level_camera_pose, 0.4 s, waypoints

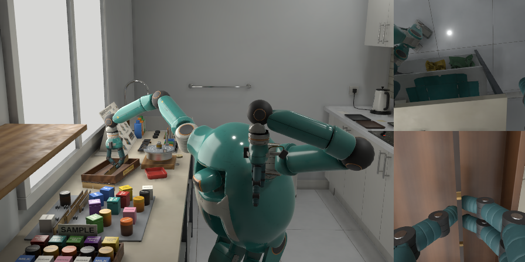R -414 668 2097, 8 100 -3, 96 -8 -26, 0, tips 0 -8 145, 12 8 147, -12 8 147. L 178 449 1163, 1 100 0, -18 0 -98, 126, tips 0 75 145, 12 -74 147, -12 -74 147. Base. Camera 722, 0 23 97, 100 0 0
R396667774508600497596492474000t500500500i500500500m500500500 L544612541501600500482500402126t500500500i500500500m500500500 B500500500

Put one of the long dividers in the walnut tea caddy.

R397668774508600498596492474000t500521488i500483492m500483491 L545612541
